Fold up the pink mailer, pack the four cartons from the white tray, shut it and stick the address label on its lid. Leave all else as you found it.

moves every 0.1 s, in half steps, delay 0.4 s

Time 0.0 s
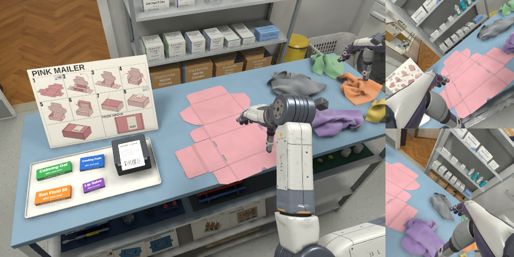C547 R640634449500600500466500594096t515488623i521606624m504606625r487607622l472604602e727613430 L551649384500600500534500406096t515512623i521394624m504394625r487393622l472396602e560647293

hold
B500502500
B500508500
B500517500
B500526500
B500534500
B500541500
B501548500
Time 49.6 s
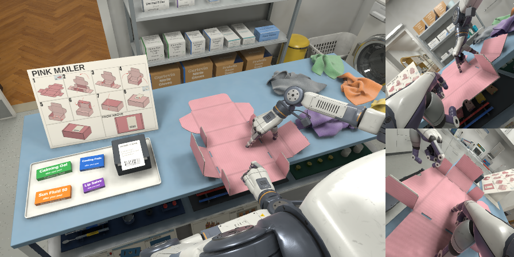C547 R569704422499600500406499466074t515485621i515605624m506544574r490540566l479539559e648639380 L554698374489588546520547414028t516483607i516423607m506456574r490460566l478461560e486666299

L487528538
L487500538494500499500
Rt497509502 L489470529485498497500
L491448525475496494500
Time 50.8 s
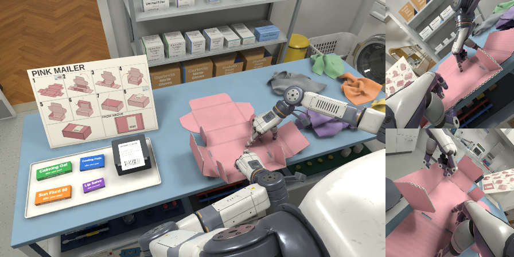C547 R569704423499600500406499466074t516485621i514604624m506544574r490540566l479539559e648639380 L550697384492595530523531408029t516484607i516423607m506456575r490460566l478461560e485663307

L501500507497500500500t500502500i499497502
L498494514492496499500t500508511i499488515
L493486523485492497500t500519518i499475517
Rt497508501 L492482532481494495500t498527511i500479510
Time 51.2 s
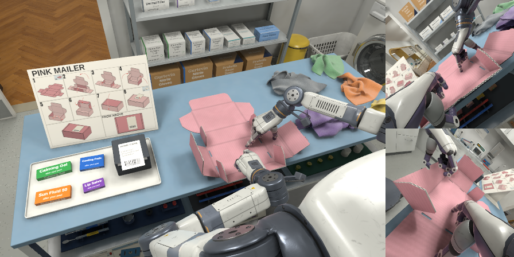C547 R569704423499600500406499467074t516485621i515604624m506544574r490540566l479539559e648639380 L550697384492595531523532408028t516482607i516423607m506456575r490460566l478461560e485663307

Ri501487503 L488484537478496494500t499517503
L487488538478498494500t501506500i500496499
Rt497508502 L488490537478500494500t504498501
L488492537481500495500t504495502i500498500
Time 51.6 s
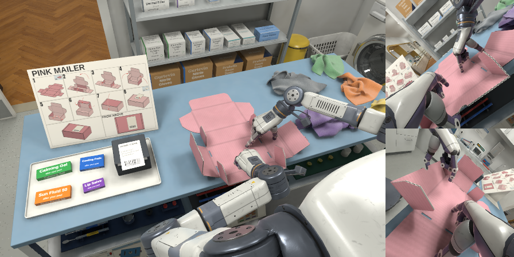C547 R569704423499600500406499467074t515485621i515604624m506544574r490540566l479539559e648639380 L549694385493597525527526407057t516501622i514402625m506456574r490460566l478461560e486663309

Rt497509502 L488494537481500495500t502493502
L490498536481500495500t502491502
Rt497509502 L490502536479500493500t502490503
L489506531481498495500t502490503
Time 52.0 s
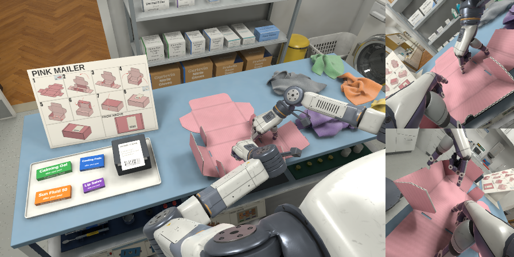C547 R569704423499600500406499467074t516485621i515604624m506544574r490540566l479539559e648639380 L548692390497599511528511405076t516517621i515395624m506456574r490460566l478461560e488661315

L491508530481498495500e507484528
L492512526481498495500t502488503
Ri501487503 L493514523481498495500t503489503
Rt497508501 L495516519479500496500t503490502
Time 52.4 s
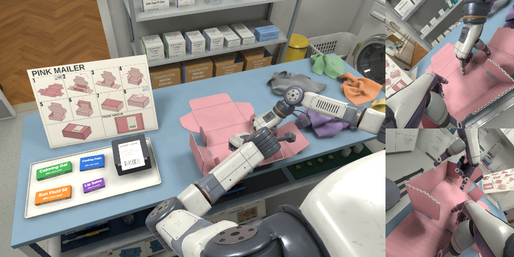C547 R569704423499600500406499467074t515485621i515604624m506544574r490540566l479539559e648639380 L546690395501600497528497404073t517514622i515396624m506456575r490460566l478461560e489658320

L495518519481500495500t503492501
L495522516481500495500t502495501
L495524514481498495500t502498500
L497522510482498496500t502499500
